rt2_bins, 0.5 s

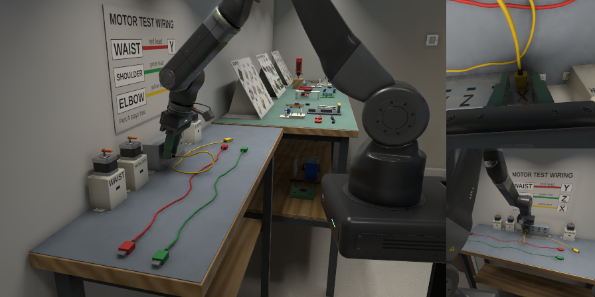R 584 -213 53, 27 -5 -96, 18 98 0, 35. Camera 332 744 362, 10 -95 -29, -99 -10 -1

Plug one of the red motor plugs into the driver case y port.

0 129 128 128 128 128 128 174
